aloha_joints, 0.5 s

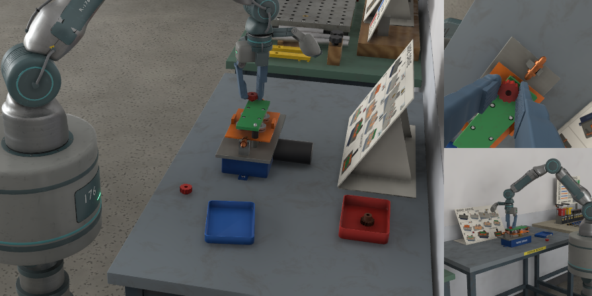R joints -37 35 92 1 52 101, 504 355 147, 0 1 -100, 90 43 0, 26. Torso joints 208. Base. Camera 867 -1450 941, -22 86 -46, 97 25 2
[-0.638, 0.613, 1.611, 0.016, 0.911, 1.759, 0.29, 0.208, 0.000, 0.000, 0.000]

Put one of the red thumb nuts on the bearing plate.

[-0.623, 0.600, 1.637, 0.003, 0.904, 2.831, 0.00, 0.208, 0.000, 0.000, 0.000]
